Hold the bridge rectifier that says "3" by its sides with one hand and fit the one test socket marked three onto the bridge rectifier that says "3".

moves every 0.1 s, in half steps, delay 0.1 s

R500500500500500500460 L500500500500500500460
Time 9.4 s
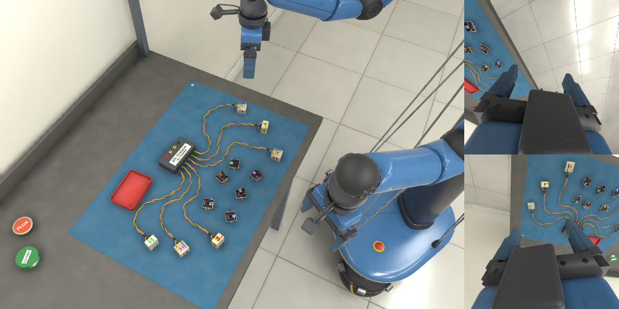C556 R511693450499600499495499400094e583660474 L548711340492600502552506415094e621679370

R499498498498502501460 L496498506500500500460
R501492496494506500460 L486494515498498501460
R499486492486512503460 L471488533496494501460
R495480485476518504469 L452480552494492502466
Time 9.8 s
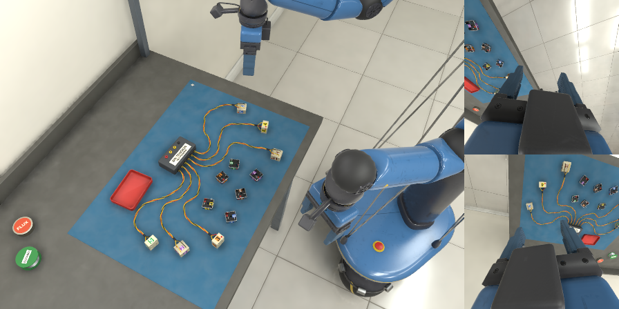C556 R510692449498600494490494401060e583661475 L545710344492600500554505416059e620678371

R493472479466528505500 L435474570491492503500
R490462472456536506500 L426472582491490503500
R487454468447542505500 L420468588491488503500
R485446463442546503500 L418468589489488506500
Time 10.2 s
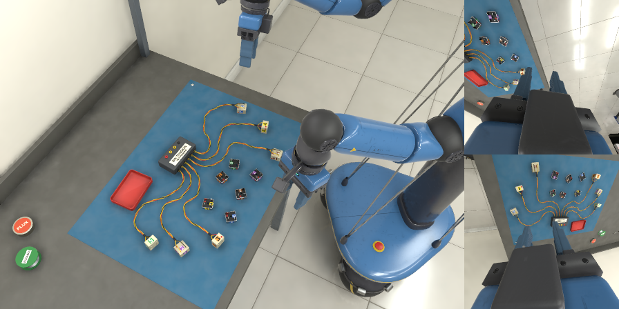C556 R508684443488593464466462414043e585664480 L529703361490599492560500420039e608673378

R487442460436546498500 L418468589490488508500
R489440461432544493500 L419468586492490509500
R490442465435540488500 L417468587493490511500
R490448470441534486500 L417468587493490511500
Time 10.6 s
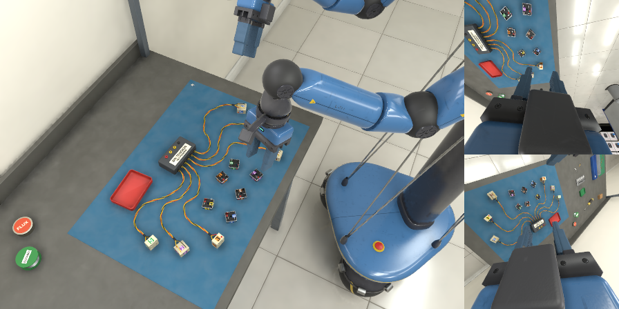C556 R506671435474567431440432457043e591669485 L510697380485598484567498426039e595664388

R490456476447528488500 L424470582493492511500
R492466482459522491500 L434474573493494511500
R494474487471516495500 L448480553497496509500
R497484492482510498500 L467486532498496507500
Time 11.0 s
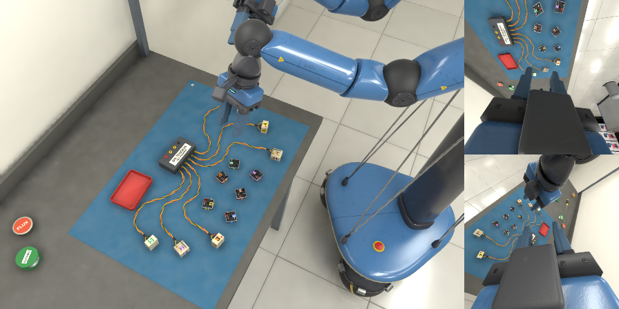C556 R503663431465545418430429491043e595672487 L495691397480596478571499429039e584652397

R500492494491506499500 L484492516
R501496496496502499500
hold
hold
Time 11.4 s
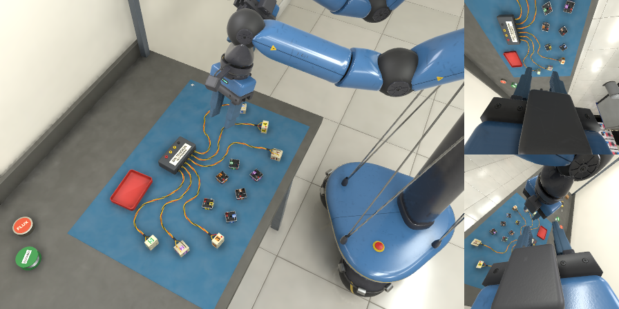C556 R503662430463541417429429496043e596673487 L493690399479595478572500430039e583650398

hold
R501504502 L500502500
R501510502e500510500 L500510500e500512500
R502520499e500522500 L502520499e500524500
R502530499e500532500 L502530499e500534500
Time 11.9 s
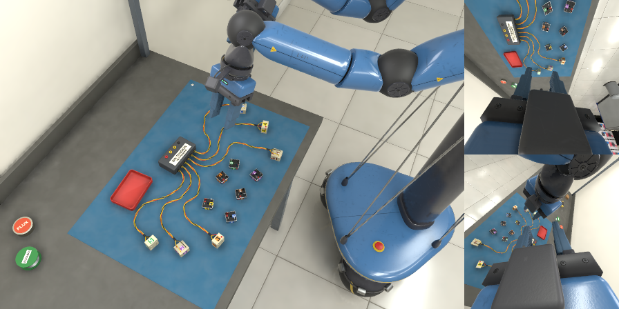C556 R503664430463541417429429496043e596675487 L493692399478595478572500430039e583652398

R500540500e500538500 L500538500e500538500
R500548500e502542499 L500548500e500542500
R500548500e502542499 L498550501e502542499
R500544500e502542499 L500546500e500542500
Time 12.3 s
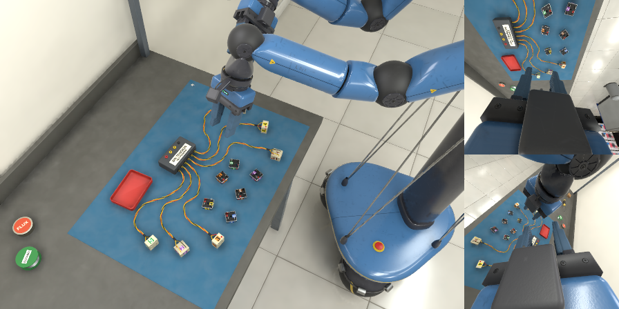C556 R503673430463541417429429496043e597684487 L493702399478595478572500430039e583661398

R500540500e500542500 L502540499e500542500
R502538499e500540500 L502538499e500542500
R502540499e500540500 L500540500e500540500
R500538500e500540500 L500538500e500540500
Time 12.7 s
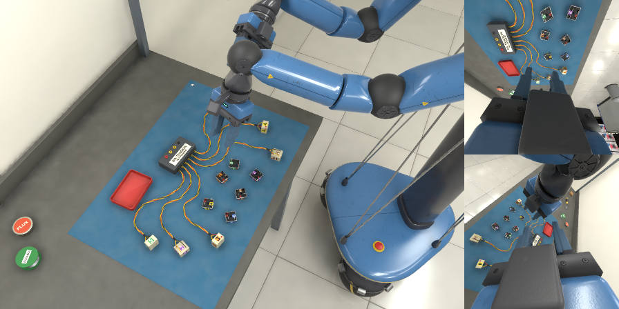C556 R503683430463541417429429496043e597694487 L493711399478595478572500430039e583671398

R500538500e500540500 L500538500e500540500
R500540500e500540500 L500540500e500540500
R500538500e500540500 L502538499e500540500
R500538500e500540500 L502538499e500540500
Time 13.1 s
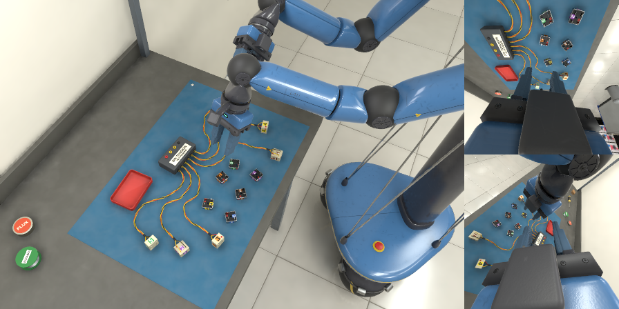C556 R503692430463541417429429496043e597703487 L493720399478595478572500430039e583680398

R502538499e500540500 L500540500e500540500
R502538499e500540500 L500540500e500540500
R500538500e500540500 L500536500e500540500
R500540500e500540500 L500540500e500542500
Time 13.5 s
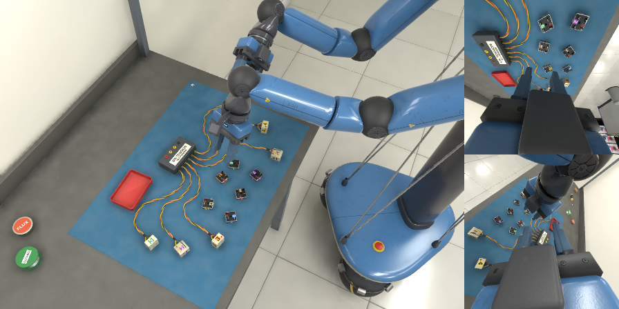C556 R503701430463541417429429496043e597712487 L493729399478595478572500430039e583689398

R501540502e500540500 L501540502e500542500
R501540502e500540500 L503540501e500542500
R500538500e500540500 L502538499e500540500
R502534499e497538499 L500532500e500538500
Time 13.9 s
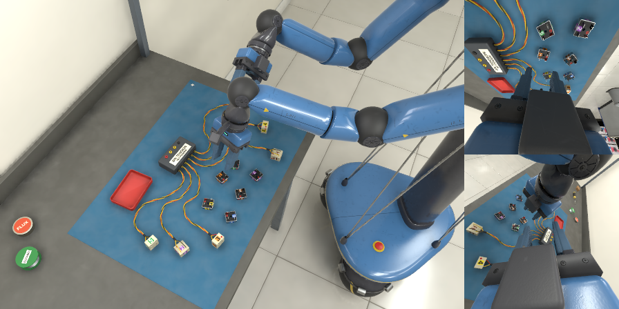C556 R503710430463541417430429496043e597721487 L493738399478595478572500430039e583698398

R502524499e496534499 L500522500e498534501
R500512500e496520499 L500512500e498522501
L500504500
hold
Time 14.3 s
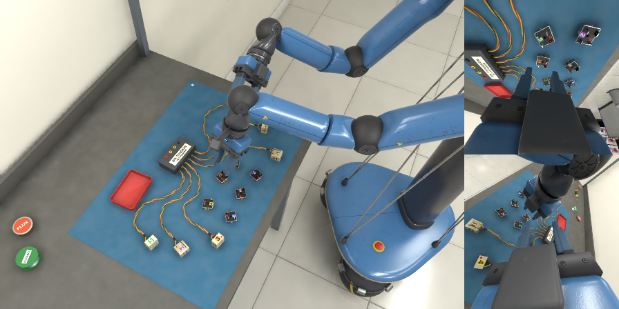C556 R503714430463541417430429496043e596726487 L493743399478595478572500430039e583703398

hold
hold
hold
L499510498500502500500
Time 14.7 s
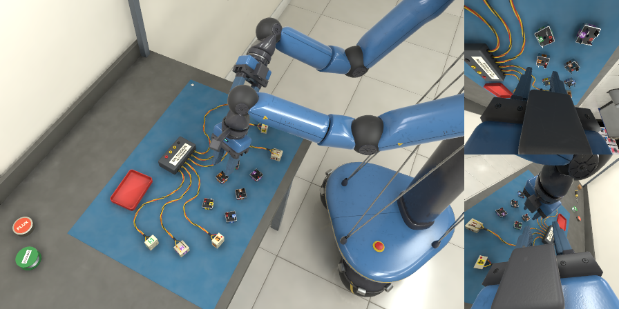C556 R503714430463541417430429496043e596726487 L493743399478595478572500430039e583703398

L499522498
L499532496500504500500
L498536494
L496534495500502500500
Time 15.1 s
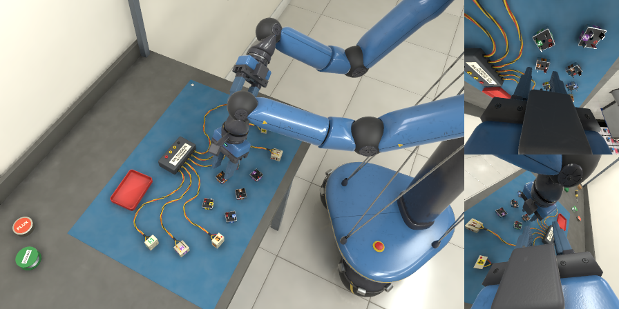C556 R503715430463541417430429496043e596726487 L493749398478595478570500428039e584704398

L496530495
L497524497
L499518498
L499510498
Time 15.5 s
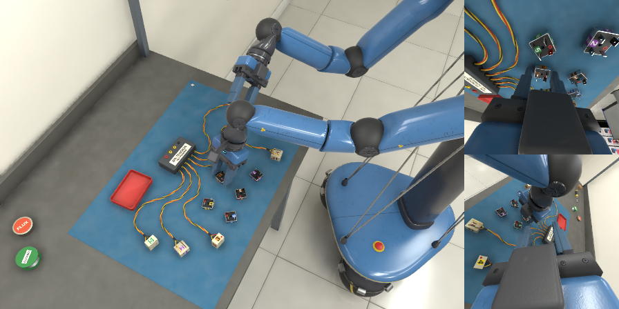C556 R503715430463541417429429496043e596726487 L492755397478595478570500428039e584704397

hold
hold
L500500500500500500461
hold
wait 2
